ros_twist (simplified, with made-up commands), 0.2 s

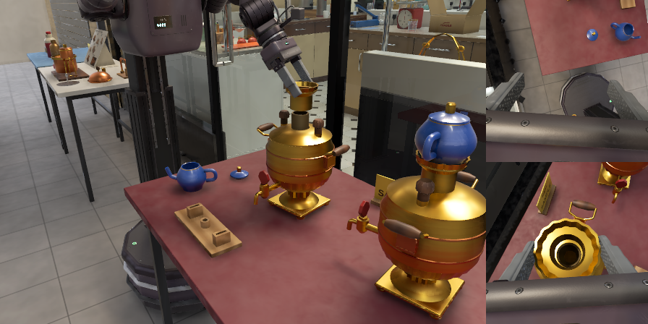R 726 6 323, 53 21 -82, 38 -93 1, 80. L 343 262 462, 33 -28 -90, -42 -90 13, 110. Base. Camera 1359 -682 540, -72 57 -40, 63 77 -4

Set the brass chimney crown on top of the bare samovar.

right_twist: {linear: {x: -0.009, y: 0.000, z: -0.036}, angular: {x: 0.00, y: 0.04, z: 0.00}}
right_gripper: {position: 0.070}
left_twist: {linear: {x: 0.000, y: 0.000, z: 0.000}, angular: {x: 0.00, y: 0.00, z: 0.00}}
left_gripper: {position: 0.110}
cmd_vel: {linear: {x: 0.000, y: 0.000}, angular: {z: 0.00}}
